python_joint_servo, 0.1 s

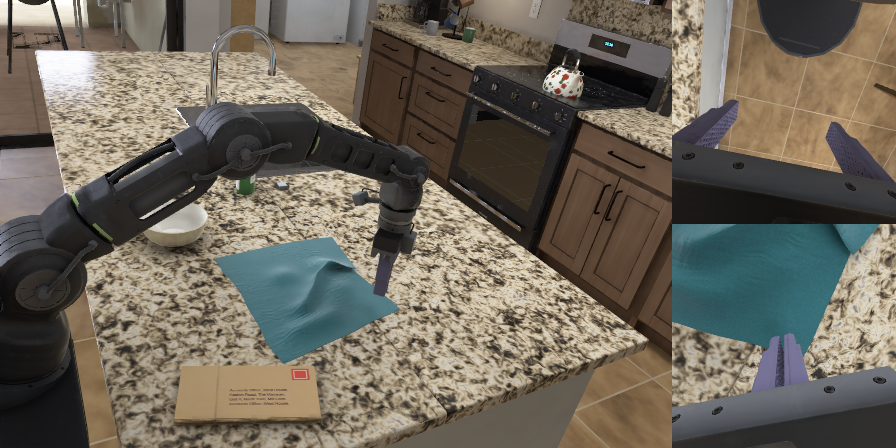R joints 86 33 -4 56 1 71 49, 81 -794 51, -1 1 -100, 68 -73 -1, 4. L joints -64 24 -24 98 -6 74 43, 387 -59 214, 0 0 -100, 0 100 0, 110. Torso joints 580. Camera -646 -221 697, 74 -46 -49, -46 -88 13
right.servo_j([1.495, 0.581, -0.062, 0.981, 0.018, 1.242, 0.851])
right.gripper.move(0.004)
left.servo_j([-1.112, 0.412, -0.415, 1.705, -0.104, 1.288, 0.750])
left.gripper.move(0.110)
torso.move(0.580)

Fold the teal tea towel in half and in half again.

right.servo_j([1.496, 0.638, -0.058, 0.930, 0.018, 1.221, 0.823])
right.gripper.move(0.007)
left.servo_j([-1.112, 0.412, -0.415, 1.706, -0.104, 1.289, 0.749])
